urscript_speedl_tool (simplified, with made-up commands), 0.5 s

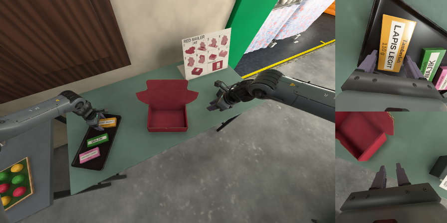R 247 558 331, -31 93 21, 56 0 83, 30. L -442 718 290, 0 100 0, 14 0 -99, 74. Base. Head 0 62. Camera 738, 0 88 47, 100 0 0

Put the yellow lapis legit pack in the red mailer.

right: speedl(in_tool([0.000, 0.000, 0.000, 0.00, 0.00, 0.00]), a=5)
right: rq_move(174)
left: speedl(in_tool([0.000, 0.000, 0.000, 0.00, 0.00, 0.00]), a=5)
left: rq_move(83)
set_base([0.000, 0.000, 0.000])
set_head([0.00, 0.00])
